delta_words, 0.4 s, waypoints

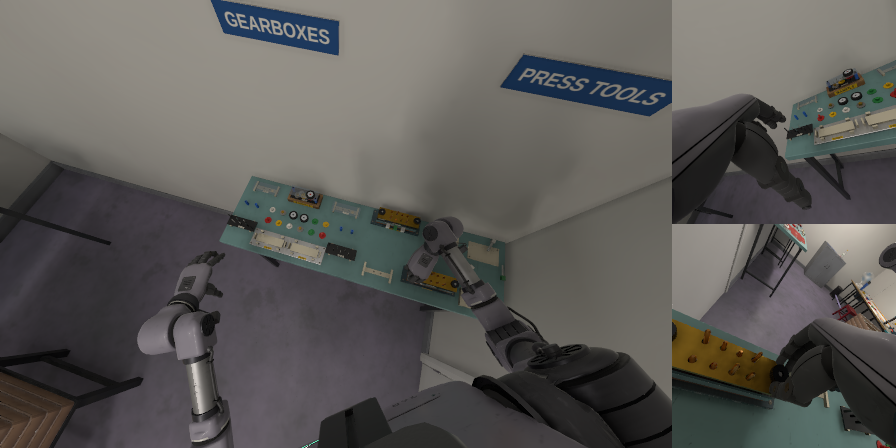R 295 848 139, -1 100 0, -50 0 -87, 24, tips 15 27 124, 22 67 125, 5 65 125, -11 40 66, -27 38 59. L -355 701 108, 1 97 23, 10 23 -97, 96, tips 15 12 123, 26 -105 124, 5 -106 125, -16 -106 122, -40 -102 103. Base. Camera 933, 0 93 36, 100 0 0

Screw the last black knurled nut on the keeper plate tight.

R right 1 near 1 tipnear 1 cw 41 tipright 1 close 18t501519494i499491497m500492497r500500495l500500497 L right 1 tipaway 0 B500500500
